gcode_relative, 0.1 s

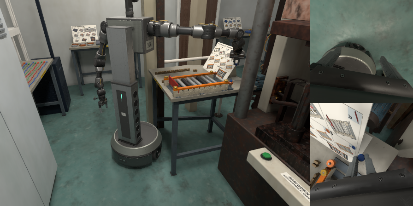R 350 -848 1034, 46 -3 -89, -5 -100 0, 20. L -22 384 470, 0 0 -100, 98 18 0, 110. Base. Camera -1402 -974 1549, 78 41 -48, 45 -89 -2

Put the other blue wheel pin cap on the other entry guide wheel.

T1 G91 G1 X0.7 Y11.1 Z3.1 A-0.1 B0.2 C-3.4 S11.6
